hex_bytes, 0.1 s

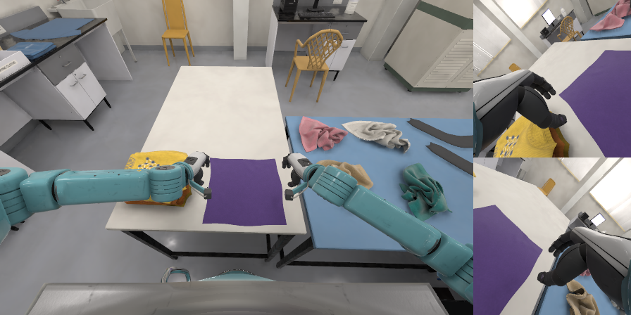R 177 508 324, -5 98 19, -9 -19 98, 50, tips 15 14 124, 21 79 125, 4 79 125. L -114 508 330, 6 98 19, -14 19 -97, 50, tips 15 -14 124, 21 -79 125, 4 -80 125. Base. Head 0 52. Camera 1447, 0 79 62, 100 0 0

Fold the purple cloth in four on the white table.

81B8258A08617EE82E78B8008008008008008008008008008237E38A179A7E07C6795800800800800800800800800800800800800800800
